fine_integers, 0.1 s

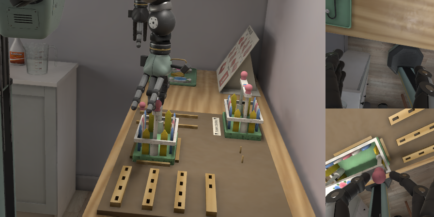R 484 -351 200, 1 0 -100, -42 -91 0, 35, tips 0 -27 145, 23 102 130, 0 26 146, -23 102 129. L 407 425 228, 0 0 -100, 0 -100 0, 126, tips 0 76 145, 23 -74 147, 0 -74 147, -23 -74 147. Base. Camera 451 -1675 631, 4 95 -32, 100 -2 7
48386,-35069,20042,-30639,6816,-100,3499,0,-2718,14473,2303,10229,12952,0,2552,14631,-2303,10230,12929,40676,42498,22818,-31367,0,-64,12610,0,7574,14486,2303,-7408,14653,0,-7408,14653,-2303,-7408,14653,0,0,0

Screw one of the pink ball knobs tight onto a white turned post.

48399,-35102,20064,-31406,-520,-102,3590,0,-2799,14463,2303,10203,12981,0,2525,14605,-2303,10246,12944,40683,42504,22813,-31367,0,-62,12610,0,7575,14485,2303,-7409,14653,0,-7409,14653,-2303,-7409,14653,1,-5,3
